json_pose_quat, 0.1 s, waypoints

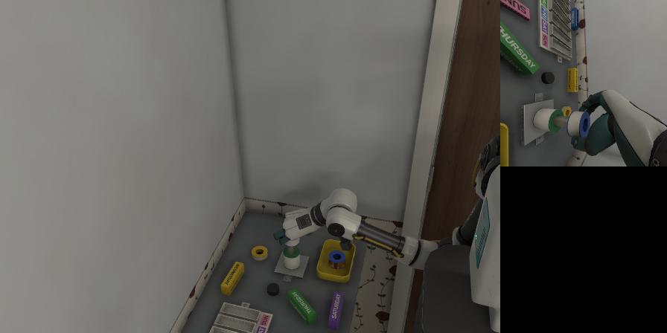R 507 -288 933, 37 -48 -80, 79 61 0, 45, tips 15 16 124, 23 76 125, 6 76 125, -10 43 56, -22 42 51. Base. Camera 232 737 1932, 29 -77 -57, -95 -31 -7
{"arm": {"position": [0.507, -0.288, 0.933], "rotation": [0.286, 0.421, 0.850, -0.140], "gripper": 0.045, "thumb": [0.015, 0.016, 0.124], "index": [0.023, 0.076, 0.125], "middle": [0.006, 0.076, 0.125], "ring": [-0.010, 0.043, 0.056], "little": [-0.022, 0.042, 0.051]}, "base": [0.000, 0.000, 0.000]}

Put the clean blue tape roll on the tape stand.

{"arm": {"position": [0.507, -0.288, 0.902], "rotation": [0.286, 0.417, 0.851, -0.139], "gripper": 0.030, "thumb": [0.016, 0.042, 0.118], "index": [0.022, 0.064, 0.123], "middle": [0.006, 0.062, 0.122], "little": [-0.021, 0.040, 0.052]}}
